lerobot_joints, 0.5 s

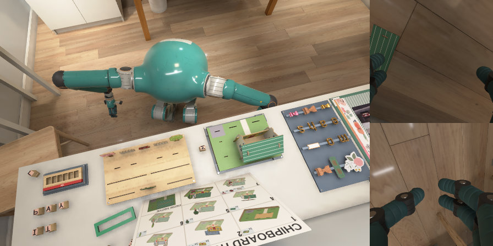R joints -10 110 -53 129 118 53 -37, 192 -474 277, 41 -1 -91, 90 17 41, 16, tips 0 -17 145, 12 16 146, -12 16 147. L joints 19 78 -16 111 55 -55 -5, 359 432 183, 0 0 -100, -75 67 0, 112, tips 0 65 146, 12 -64 147, -12 -64 147. Torso joints 22. Base. Camera 678 168 1524, -35 -7 -93, -12 99 -3
{"right_j1.pos": -9.8, "right_j2.pos": 109.6, "right_j3.pos": -52.6, "right_j4.pos": 129.4, "right_j5.pos": 117.9, "right_j6.pos": 53.4, "right_j7.pos": -37.5, "right_grip.pos": 13, "right_thumb_x.pos": 0.0, "right_thumb_y.pos": -17.3, "right_thumb_z.pos": 145.4, "right_index_x.pos": 11.5, "right_index_y.pos": 16.3, "right_index_z.pos": 146.1, "right_middle_x.pos": -11.5, "right_middle_y.pos": 16.1, "right_middle_z.pos": 146.8, "left_j1.pos": 18.9, "left_j2.pos": 78.1, "left_j3.pos": -16.5, "left_j4.pos": 110.6, "left_j5.pos": 54.7, "left_j6.pos": -54.8, "left_j7.pos": -5.2, "left_grip.pos": 89, "left_thumb_x.pos": 0.0, "left_thumb_y.pos": 65.1, "left_thumb_z.pos": 145.6, "left_index_x.pos": 11.5, "left_index_y.pos": -63.6, "left_index_z.pos": 146.7, "left_middle_x.pos": -11.5, "left_middle_y.pos": -64.3, "left_middle_z.pos": 146.8, "t1.pos": 21.7, "forward.pos": 0.0, "left.pos": 0.0, "turn_left.pos": 0.0}

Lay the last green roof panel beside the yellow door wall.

{"right_j1.pos": -9.8, "right_j2.pos": 109.6, "right_j3.pos": -52.6, "right_j4.pos": 129.4, "right_j5.pos": 117.9, "right_j6.pos": 53.4, "right_j7.pos": -37.5, "right_grip.pos": 13, "right_thumb_x.pos": 0.0, "right_thumb_y.pos": -17.6, "right_thumb_z.pos": 145.3, "right_index_x.pos": 11.5, "right_index_y.pos": 16.4, "right_index_z.pos": 146.1, "right_middle_x.pos": -11.5, "right_middle_y.pos": 16.0, "right_middle_z.pos": 146.1, "left_j1.pos": 34.3, "left_j2.pos": 70.4, "left_j3.pos": -25.2, "left_j4.pos": 100.5, "left_j5.pos": 53.4, "left_j6.pos": -59.1, "left_j7.pos": -16.4, "left_grip.pos": 63, "left_thumb_x.pos": 0.0, "left_thumb_y.pos": 51.9, "left_thumb_z.pos": 145.8, "left_index_x.pos": 11.5, "left_index_y.pos": -41.8, "left_index_z.pos": 144.2, "left_middle_x.pos": -11.5, "left_middle_y.pos": -42.8, "left_middle_z.pos": 144.8, "t1.pos": 21.7, "forward.pos": 0.0, "left.pos": 0.0, "turn_left.pos": 0.0}
